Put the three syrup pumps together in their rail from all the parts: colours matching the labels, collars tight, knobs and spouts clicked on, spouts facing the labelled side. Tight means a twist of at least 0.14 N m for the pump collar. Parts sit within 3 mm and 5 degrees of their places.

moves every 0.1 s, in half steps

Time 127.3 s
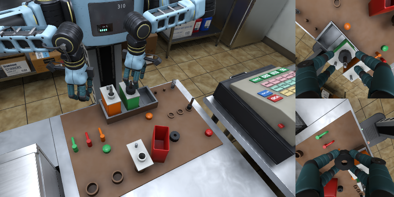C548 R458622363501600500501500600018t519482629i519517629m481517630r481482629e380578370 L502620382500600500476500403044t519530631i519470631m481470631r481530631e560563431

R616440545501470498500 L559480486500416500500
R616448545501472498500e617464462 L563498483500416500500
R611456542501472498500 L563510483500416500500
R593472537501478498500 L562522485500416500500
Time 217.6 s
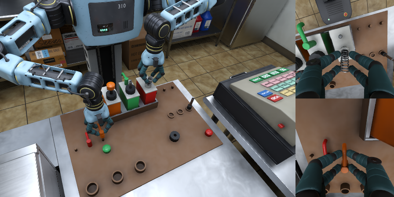C548 R470655346503600494589500546005t518489630i519510629m481514630r481486630e393592364 L516625392499600500598501521016t518516631i519484631m481484631r481516631e570556445

L498500512
L499500511
hold
hold
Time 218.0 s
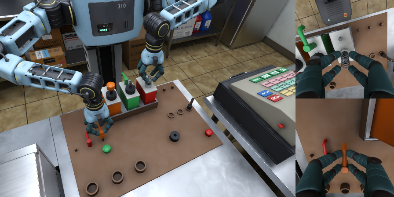C548 R470655346503600494589500546005t518489630i519510629m481514630r481486630e393592364 L516625393499600500598501521016t518516631i519484631m481484631r481516631e571556445

hold
L499502506
L498504508
L498506512
L498508512
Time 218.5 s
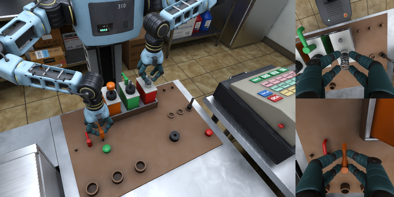C548 R470655346503600494589500546005t518489630i519510629m481514630r481486630e393592364 L515626394499600500598501521016t518516631i519484631m481484631r481516631e571556446

L498508512
L499506511
Rt501504498i500491496r500514494
hold
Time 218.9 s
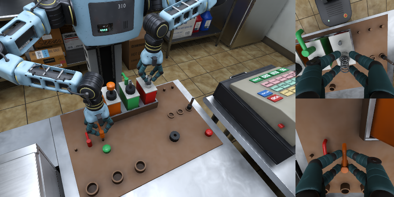C548 R470655346503600494589500546005t518489630i519510629m481514630r481486630e393592364 L515627396499600500598501521016t518516631i519484631m481484631r481516631e571557446

L498500504
Rt500506498i500489495m500483492r500517493
Rt500508497i500488494m500481491r500519492
Ri500487494m500480491
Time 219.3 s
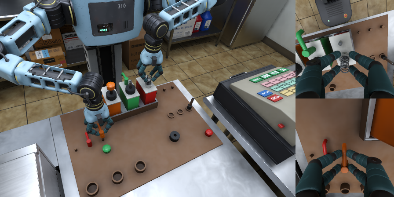C548 R470655346503600494589500546005t519489629i519510629m481514630r481486630e393592364 L515627396499600500598501521016t518516631i519484631m481484631r481516631e571557446

Rm500481491
Ri500488494 L500500504
Rt500507497i500489495m500482492r500518492 L499498506
L501498507
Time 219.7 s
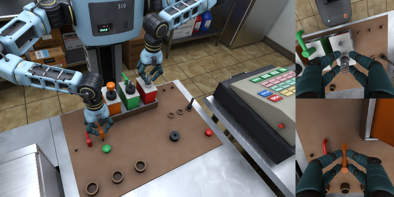C548 R470655346503600494589500546005t518489629i519510629m481514630r481485630e393592364 L515627396499600500598501521016t518516631i519484631m481484631r481516631e571557446

hold
L500500504
L500500504
L499500506
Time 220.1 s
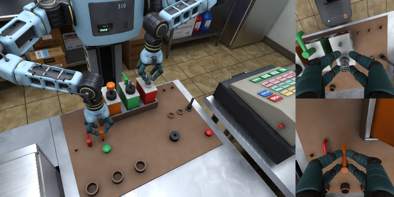C548 R470655346503600494589500546005t518489629i519510629m481514630r481485630e393592364 L515627397499600500598501521016t518516631i519484631m481484631r481516631e572557446

hold
hold
hold
R498478504 L514498498498498499500
R497456505 L531498496498494499500t500501500i500498500m500499500r500501500
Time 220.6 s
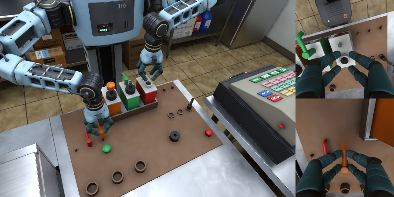C548 R469655346503600494589500546005t518489629i519510629m481514630r481485630e393592364 L515627397499600500598501521016t518516631i519484631m481484631r481516631e572557447

R495424513 L559502490500486500500
R489402526501500503500 L583508487500478500500t500502500i500498500m500498500r500502500
R479392541 L603516484500474500500t500502500r500502500
R471390555503500504500 L615520483500470500500t500503500i500498500m500497500r500503500
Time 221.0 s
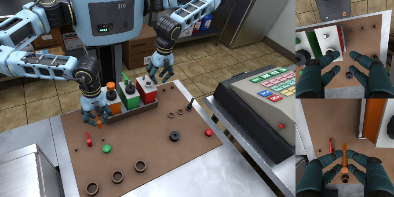C548 R468640350503600493589500546005t518489629i519510629m481514630r481485630e390587365 L528628394499600499595501532020t518518631i519482631m481482631r481518631e577559452

R467396568e474460511 L618524480501468498500i500498500
R468400576504500502500e481460510 L621526480501466498500
R475402582505500503500e490460506 L621526480501466498500
R488404584 L620528481501466498500
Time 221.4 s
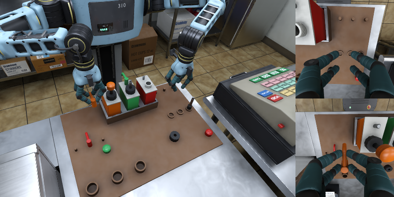C548 R462622362503600494589500545005t518489629i519510629m481514630r481485630e386580367 L548633390498600500587501550024t518520631i519480631m481480631r481520631e581564459

R506404584504500505500 L617528479499468497500
R520408583 L609530480499470497500
R530426577505500503500 L589528485499476497500
R534450569 L564524490499484497500
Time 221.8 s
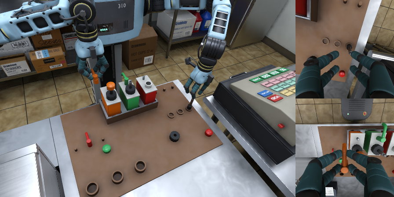C548 R465607375501600495589501545005t518489629i519510629m481514630r481485630e392573365 L567638387499600501577501564024t518520631i519480631m481480631r481520631e583568460

R529490558504500502500 L536516496
R523526546 L514506498498496499500
R515566532504500502500e520518492
R510588521e507528495
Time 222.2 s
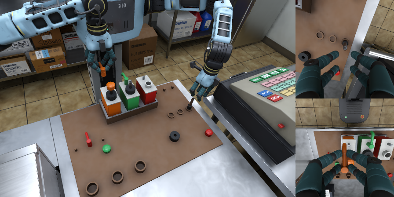C548 R470609384500600497589502545005t518489629i519510629m481514630r481485630e399573363 L572640386499600500574501567024t518520631i519480631m481480631r481520631e583569460

R505586512
R501570507503500499500
R498540504
R498518504
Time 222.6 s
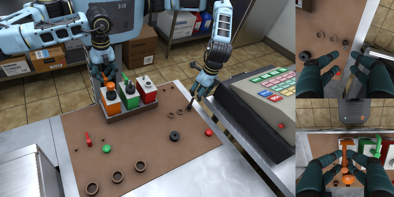C548 R470622385499600498589501545005t518489629i519510629m481514630r481485630e399577362 L572640386499600500574501567024t518520631i519480631m481480631r481520631e583569461

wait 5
R497500501
L497498501
R497500501
hold
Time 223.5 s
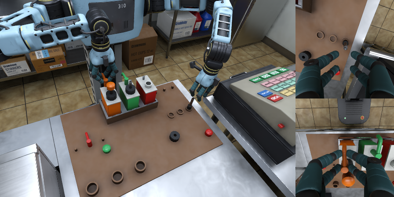C548 R470623385499600499589501545005t518489629i519510629m481514630r481485630e398578362 L572640386499600500574501567024t518520631i519480631m481480631r481520631e583569460

hold
R499506511498502499500 L499514502e497496494
R501512521497504501500 L499530502501500498500e497504489
R501516523 L501548503e498512490
